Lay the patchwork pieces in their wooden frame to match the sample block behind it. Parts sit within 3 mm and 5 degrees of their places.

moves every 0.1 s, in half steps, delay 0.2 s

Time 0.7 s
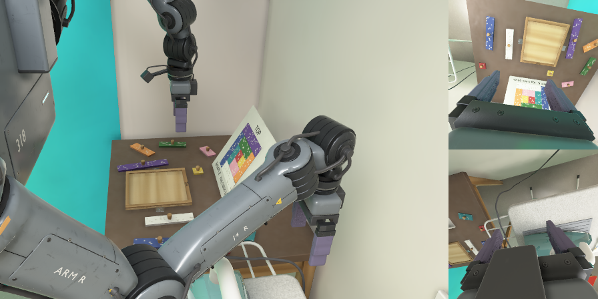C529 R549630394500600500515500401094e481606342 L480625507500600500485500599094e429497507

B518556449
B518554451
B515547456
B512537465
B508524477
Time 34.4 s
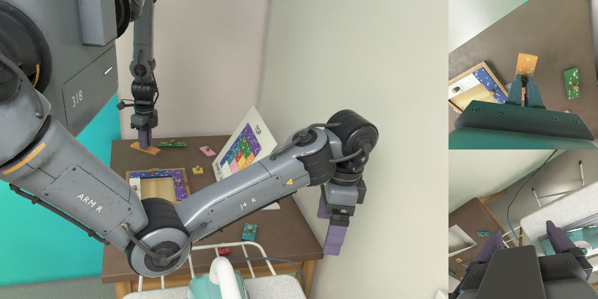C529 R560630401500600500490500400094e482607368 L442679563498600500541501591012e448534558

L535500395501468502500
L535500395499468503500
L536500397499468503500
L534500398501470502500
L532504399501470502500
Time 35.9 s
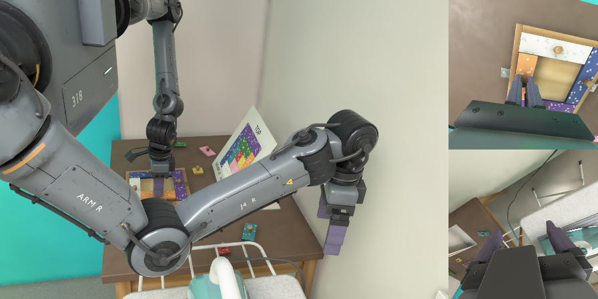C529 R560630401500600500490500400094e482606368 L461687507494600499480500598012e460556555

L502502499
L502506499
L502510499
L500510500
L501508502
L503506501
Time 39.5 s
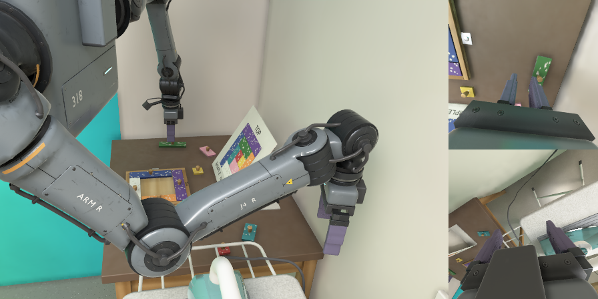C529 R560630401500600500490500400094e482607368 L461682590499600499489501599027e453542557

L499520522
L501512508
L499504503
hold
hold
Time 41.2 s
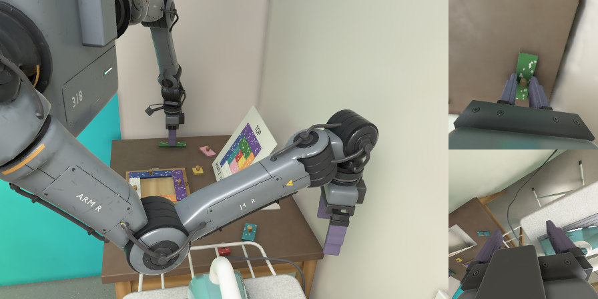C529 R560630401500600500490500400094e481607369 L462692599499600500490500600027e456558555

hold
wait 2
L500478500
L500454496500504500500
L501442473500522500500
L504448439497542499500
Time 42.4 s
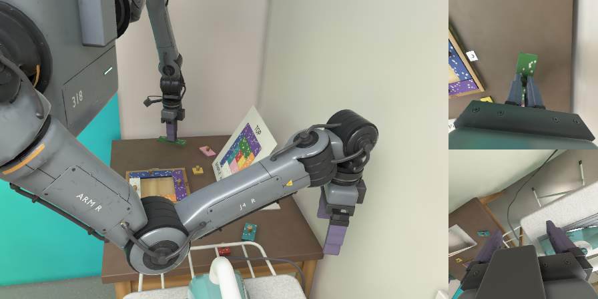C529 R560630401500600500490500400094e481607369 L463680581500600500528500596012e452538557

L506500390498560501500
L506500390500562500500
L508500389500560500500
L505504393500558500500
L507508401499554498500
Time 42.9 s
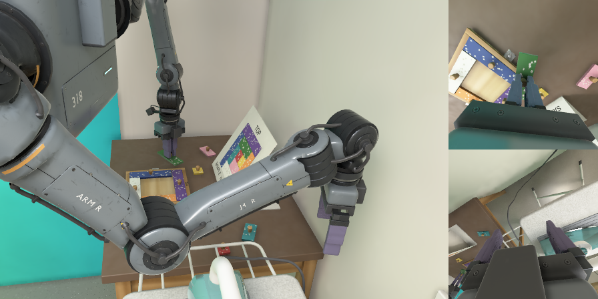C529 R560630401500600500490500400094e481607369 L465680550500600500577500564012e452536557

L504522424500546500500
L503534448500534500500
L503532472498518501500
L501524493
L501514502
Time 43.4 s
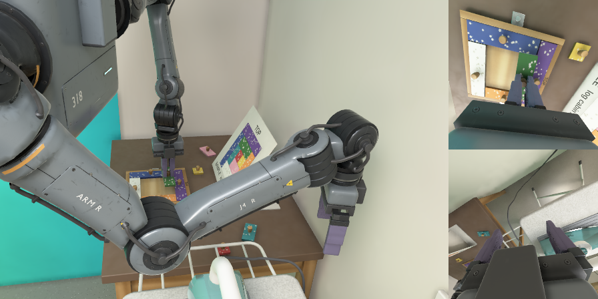C529 R560630401500600500490500400094e481607369 L466684527500600500597500523012e455545557

L499508503
hold
hold
hold
L500502500
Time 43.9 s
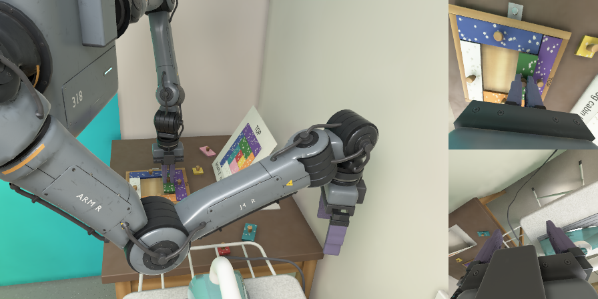C529 R560630401500600500490500400094e481607369 L466688526500600500598500521012e456549556

L499504498
L499508498
L500512500
L503510501
L503508501502502499500
L503504501
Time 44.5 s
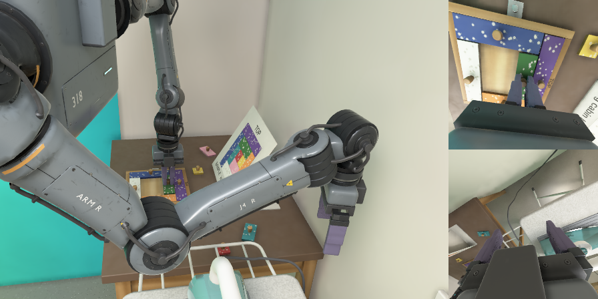C529 R560630401500600500490500400094e481607369 L466690526500600500598501521012e456551556

L500500500500500500500
hold
hold
L500500500500500500515
hold
hold
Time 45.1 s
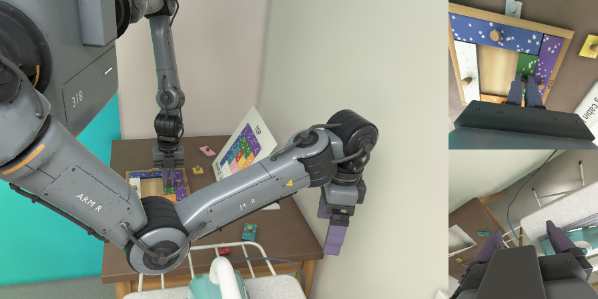C529 R560630401500600500490500400094e481607369 L467691526500600500598500520012e456552556

hold
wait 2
L500498500
L500482500
L502464505500498500500
L516458532500494500500
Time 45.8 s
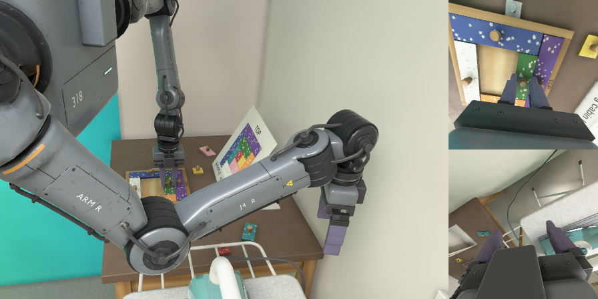C529 R560630401500600500490500400094e481607369 L467691526500600500598500520027e456551556

L530464559500490500500
L538478577500486500500
L542492586498486501500
L541498589498486501500
L544498590500486500500
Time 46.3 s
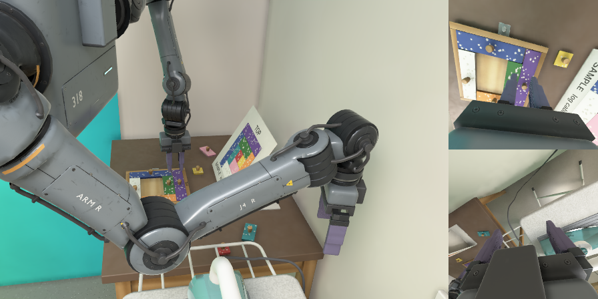C529 R560630401500600500490500400094e481607369 L472682537500600500596500527027e454541557

L544500590502488499500
L546502589500488500500
L543502588500486500500
L543500588500486500500
L541502583500488500500
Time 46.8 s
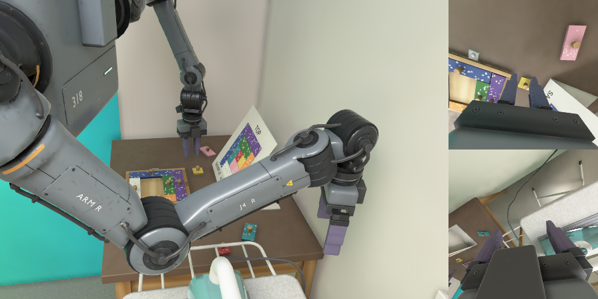C529 R560630401500600500490500400094e481607369 L484682562500600499592501539027e455543557

L538504577502488499500
L530510563503490501500
L524514549501492502500
L516518530500494500500
L506518515
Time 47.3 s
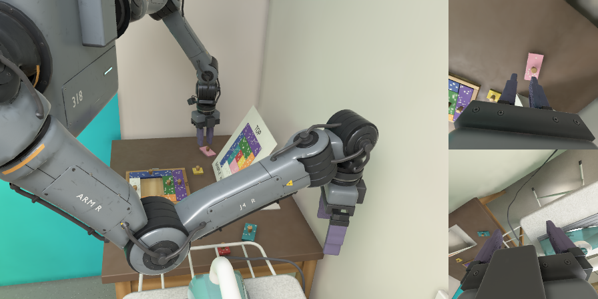C529 R560630401500600500490500400094e481607369 L495683584500600500587501550027e460552555

L502512505e511508495
hold
hold
hold
L498516501
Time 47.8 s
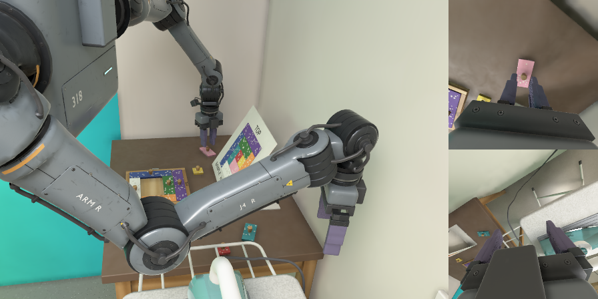C529 R560630401500600500490500400094e481607369 L497686588500600499585500552027e463558554

L499528503
L499530498
L500520500
L500510500
hold
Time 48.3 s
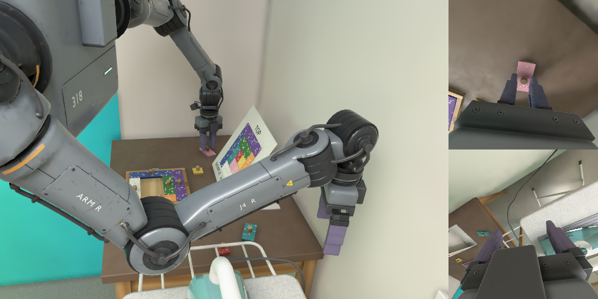C529 R560630401500600500490500400094e481607369 L497691588499600499585501552027e465562552

hold
L501500502500498500473
hold
L500502500
hold
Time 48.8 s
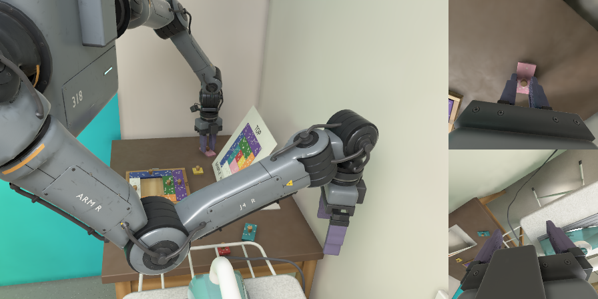C529 R560630401500600500490500400094e481607369 L497692589500600500585501553027e465563552

hold
hold
hold
hold
L500476500
L498454495500502500500
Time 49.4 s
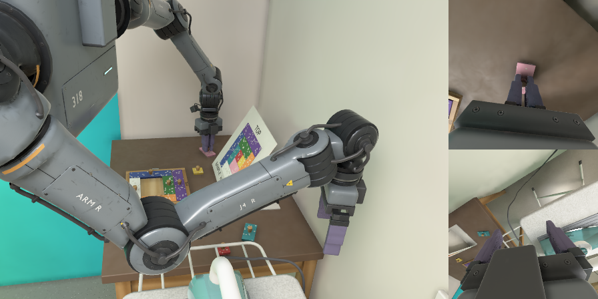C529 R560630401500600500490500400094e481607369 L497692589500600500585501553012e465564552

L484442479500504500500
L467450449500508500500
L451468428500512500500
L441488415498512501500
L437498407498512501500
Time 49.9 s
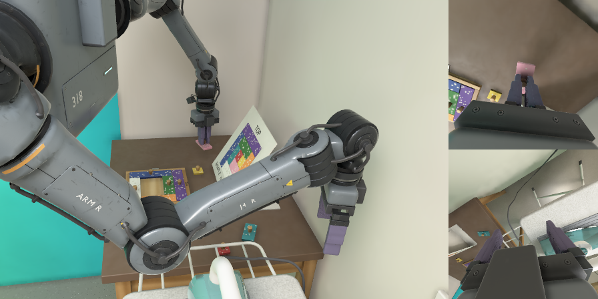C529 R560630401500600500490500400094e481607369 L492681581500600501587500549012e459549556

L437500407499512498500
L438500409499512498500
L440500408498512501500
L440500408498512501500
L438500409500514500500
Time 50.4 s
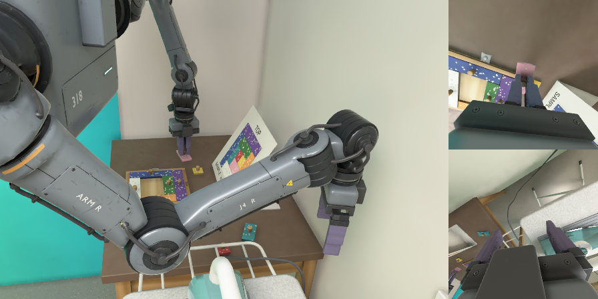C529 R560630401500600500490500400094e481607369 L475680556500600500592500538012e453538557

L436500410500512500500
L438500409500512500500
L441504410500512500500
L446508417500512500500
L458522435498510501500
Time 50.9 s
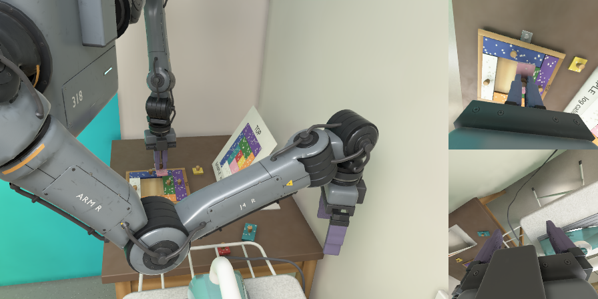C529 R560630401500600500490500400094e481607369 L458680531500600500596500527012e453538557

L472534460500506500500
L487532481
L495524493500502500500
L500514500
L501508502
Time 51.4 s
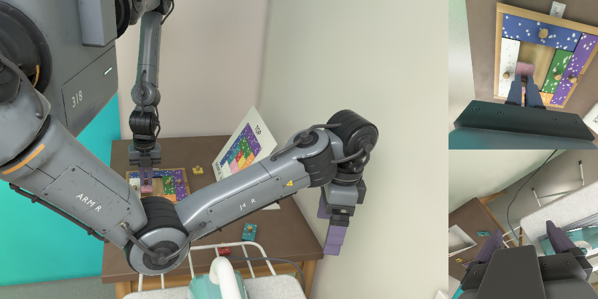C529 R560630401500600500490500400094e481607369 L450687518500600500598500521012e454549557

hold
hold
L500500500
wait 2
L500502500
L500506500
L499510498
L499512498
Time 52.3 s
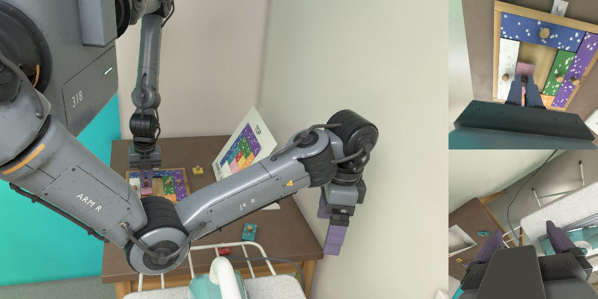C529 R560630401500600500490500400094e481607369 L450688518500600500598500520012e454551556

L499510498
L499506498
hold
L499502498
hold
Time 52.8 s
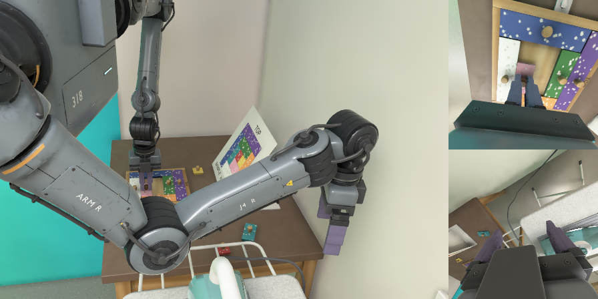C529 R560630401500600500490500400094e481607369 L450691518500600500598500520012e454554556

L499500498
L499500498500500500515
hold
hold
hold
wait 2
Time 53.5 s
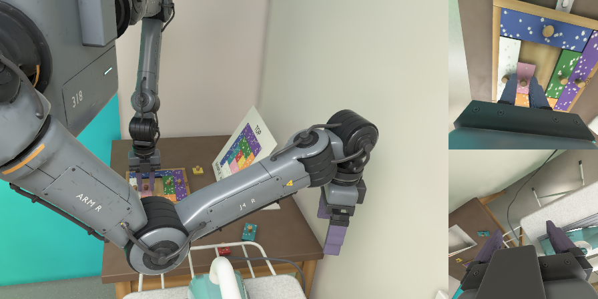C529 R560630401500600500490500400094e481607369 L449691517500600500598500521027e454554556

L500496500
L501480502500498500500
L506462499500494500500
L531458486500484500500
L560464467500474500500
L579478456500468500500
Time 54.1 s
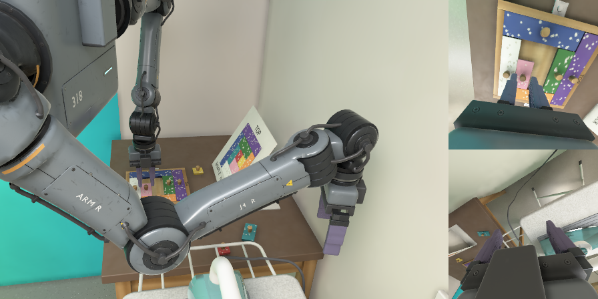C529 R560630401500600500490500400094e481607369 L451685517500600500597500524027e454550557

L586492453500466500500
L588500451500466500500
L590500452501466502500
L590500452501464502500e547548482
L590500452500464500500
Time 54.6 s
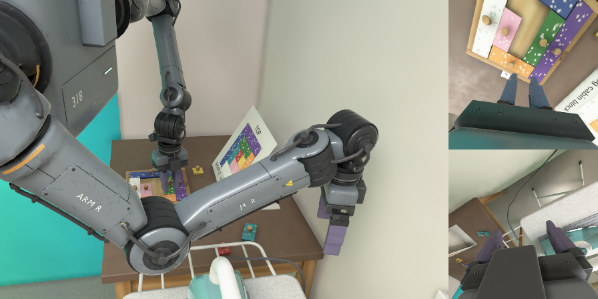C529 R560630401500600500490500400094e481607369 L473682505500600500585500552027e458553556

L590500452500466500500
L586502453500466500500
L589500450500464500500
L588500451500464500500
L590500452500466500500
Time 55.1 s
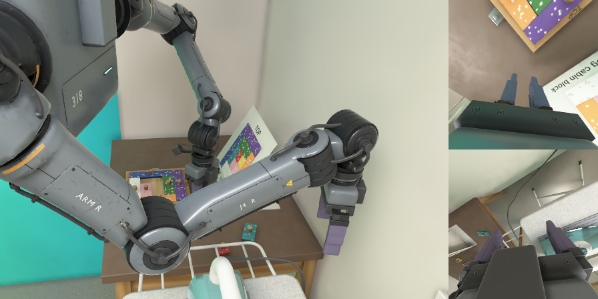C529 R560630401500600500490500400094e481607369 L498682492500600500563500578027e471567549

L588500452500466500500
L585502454500468500500
L576504458500470500500e553526451
L563508466500474500500
L550514474500480500500
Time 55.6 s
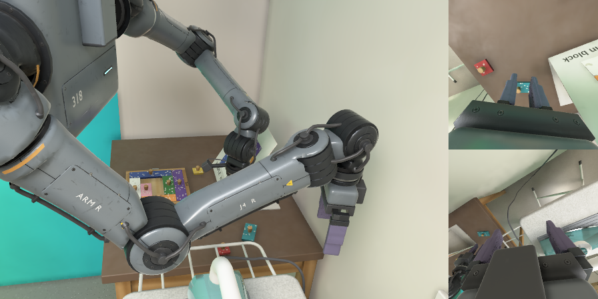C529 R560630401500600500490500400094e481607369 L522682479500600500535500594027e485578537

L530518483500486500500
L516518491500490500500
L505512498
hold
hold
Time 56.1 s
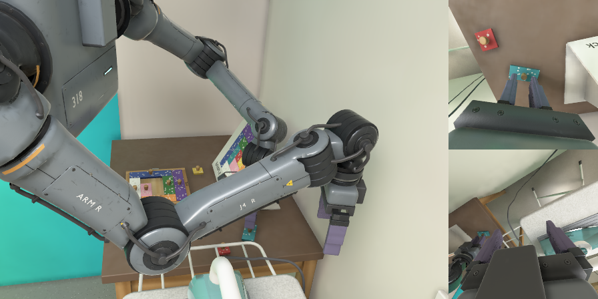C529 R560630401500600500490500400094e481607369 L532686474499600500520500598027e493583528

hold
L500516500
L501530502
L498530501
L500520500
L501512502
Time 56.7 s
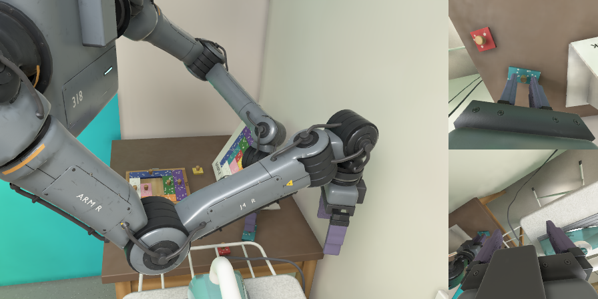C529 R560630401500600500490500400094e481607369 L531690474499600500520500598027e493585526

hold
hold
L500500500500500500473
hold
hold
hold
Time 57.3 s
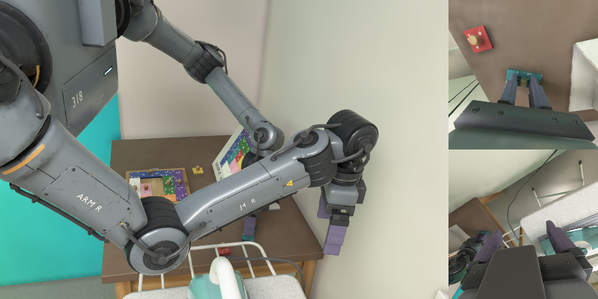C529 R560630401500600500490500400094e481607369 L532692474500600500520500598027e493586525

hold
hold
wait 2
L500480500
L496458502500502500500
L482444514500510500500
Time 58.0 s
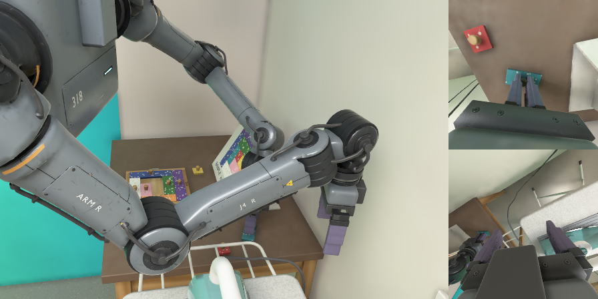C529 R560630401500600500490500400094e481607369 L531692474499600500520500598012e493586525

L464444527500520500500
L441464545500526500500
L424486555500532500500
L415498559500534500500
L417500560500532500500
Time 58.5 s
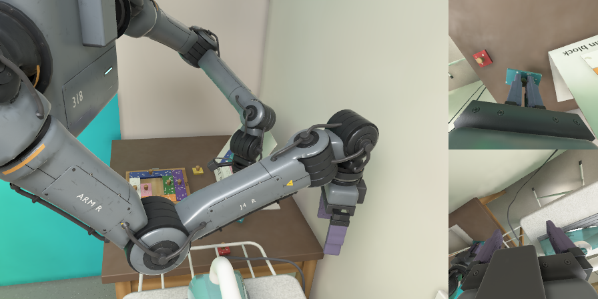C529 R560630401500600500490500400094e481607369 L522680481500600500536500593012e487578535

L418500562500532500500
L416500563500534500500
L415500561500534500500
L417500560500532500500
L417500560500532500500
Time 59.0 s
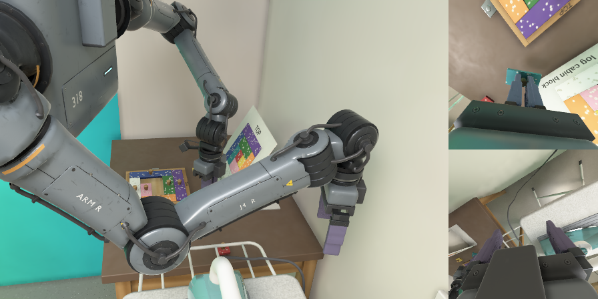C529 R560630401500600500490500400094e481607369 L498680498500600500564500577012e471566549

L417500560498534501500
L417500560498534501500
L417500560500534500500
L415500561500534500500
L417502560500532500500
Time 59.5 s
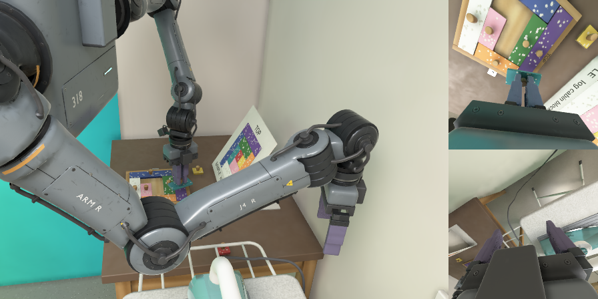C529 R560630401500600500490500400094e481607369 L475680515500600500585500553012e458550556

L423504558499530498500
L429510553499530498500
L447522539502524499500
L467534523502516499500
L486532508500508500500
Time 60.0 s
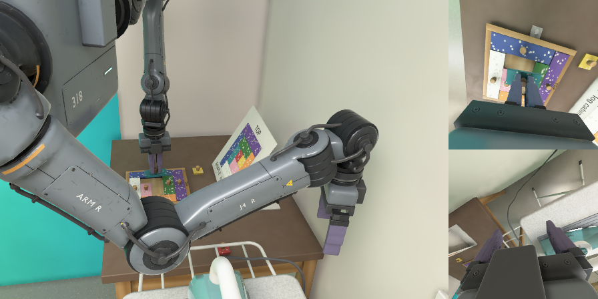C529 R560630401500600500490500400094e481607369 L454681530500600500597500526012e453540557

L496524502
L502514499
L500506500
hold
hold
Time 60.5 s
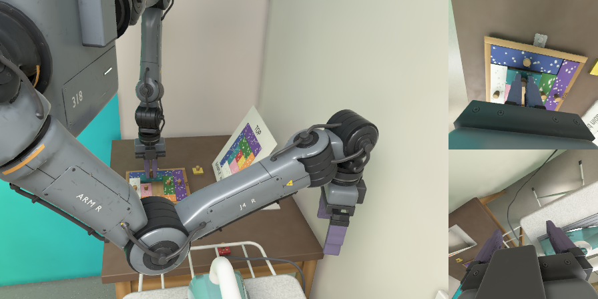C529 R560630401500600500490500400094e481607369 L451688532500600500598500521012e453546557

hold
L500504500500502500500
L500506500
L500510500
L501512502
L501510502
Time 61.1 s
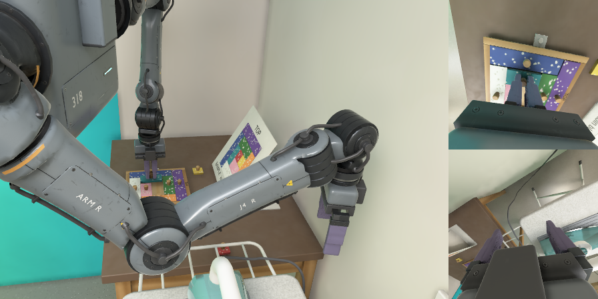C529 R560630401500600500490500400094e481607369 L451689532500600500598500520012e454547557

L501506502
hold
hold
L498500501500500500515
hold
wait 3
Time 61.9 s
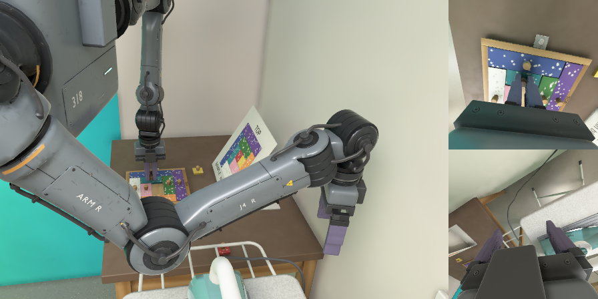C529 R560630401500600500490500400094e481607369 L451691532500600500598500520012e454549557

hold
L500498500
L503478501
L509458505
L540456522
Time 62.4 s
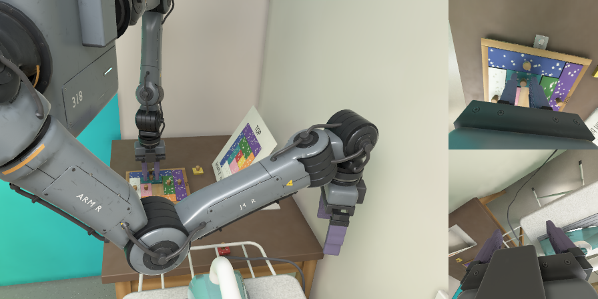C529 R560630401500600500490500400094e481607369 L451691532500600500598500520027e454548557

L571468537
L592482545
L596494550
L593502548500498500500
L588504546
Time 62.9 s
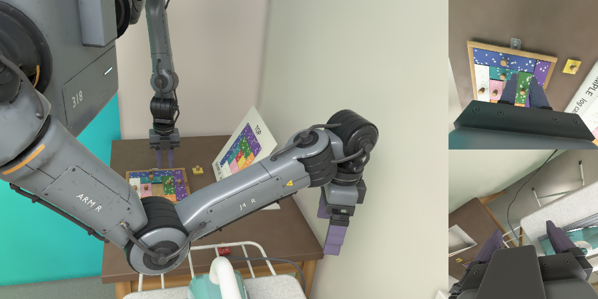C529 R560630401500600500490500400094e481607369 L465682540500600500598500520027e453539557

L574508539
L559514529
L539518518
L520520511501500502500
L506514504
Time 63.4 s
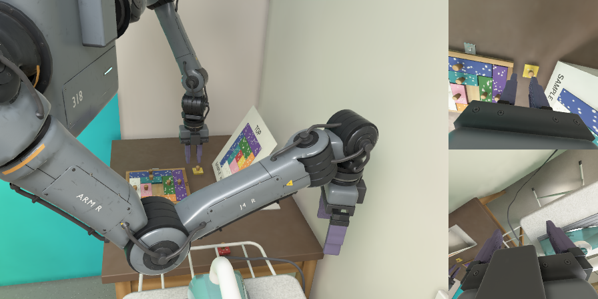C529 R560630401500600500490500400094e481607369 L487683551500600500598500521027e456545557

L503504501500500500500
hold
hold
L500516500
L501530502
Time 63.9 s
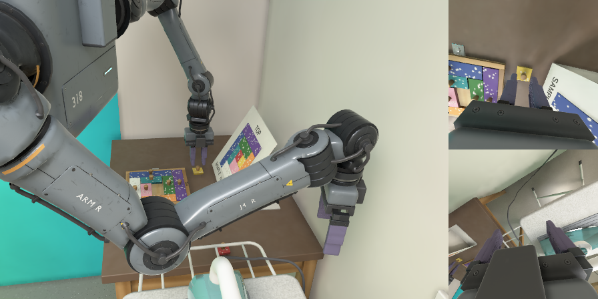C529 R560630401500600500490500400094e481607369 L489686553499600500598501521027e458548556

L500530500
L500520500
L498510501
hold
hold
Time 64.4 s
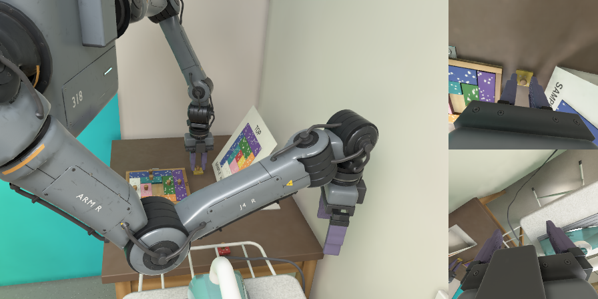C529 R560630401500600500490500400094e481607369 L489692553499600500598501521027e459553555

L502500499500500500473
hold
hold
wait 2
L500502500
hold
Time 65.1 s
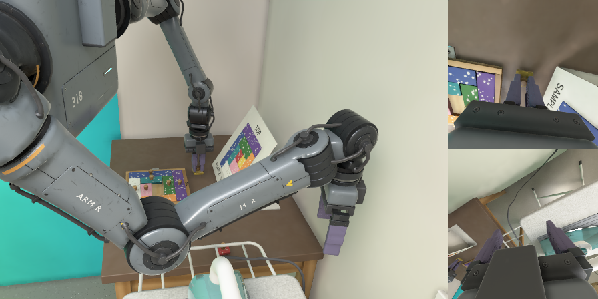C529 R560630401500600500490500400094e481607369 L489692553499600500598501521013e459554555

hold
L500478500
L497454497
L482444479
L463448455
L444468433
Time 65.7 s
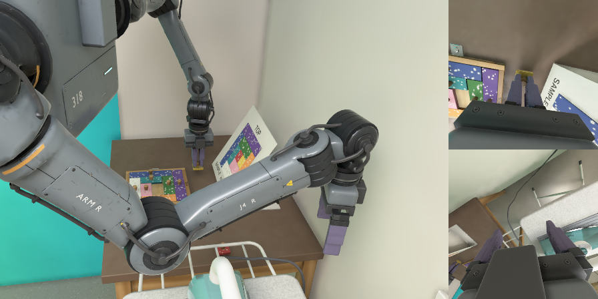C529 R560630401500600500490500400094e481607369 L489686552500600500598500521012e458549556

L434488420
L431498412500502500500
L432500414
L433504418
L438508423
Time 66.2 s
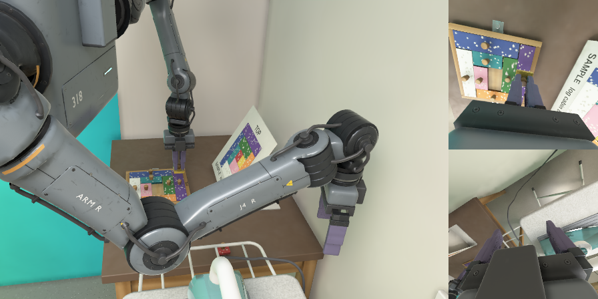C529 R560630401500600500490500400094e481607369 L473680532500600500598500520012e455541557

L451520438
L470532461
L485534480
L496526495
L501514502
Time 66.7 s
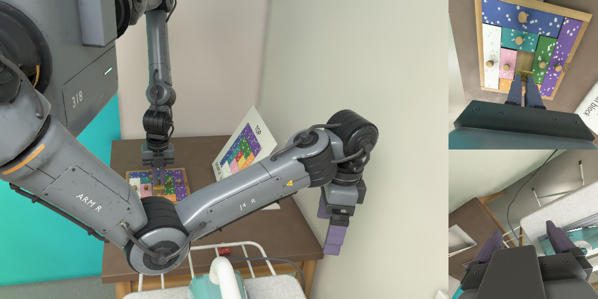C529 R560630401500600500490500400094e481607369 L460685515499600500598501520012e455549557

L501508502
hold
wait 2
L500502500
L500504500
L500508500
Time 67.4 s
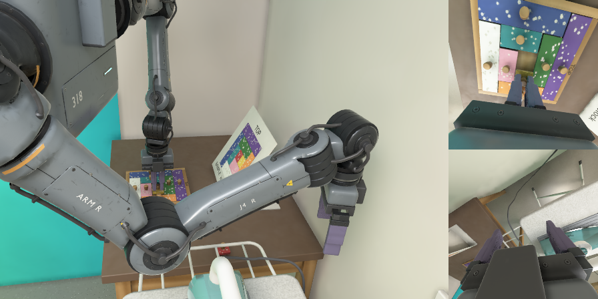C529 R560630401500600500490500400094e481607369 L460688515500600500598500520012e455553556

L500512500
L499510498
L499508498
L499504498
hold
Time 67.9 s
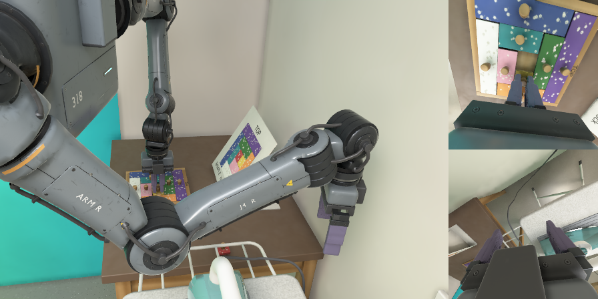C529 R560630401500600500490500400094e481607369 L460690515500600500598500520012e456555556

hold
hold
L500500500500500500515
hold
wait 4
L502488499
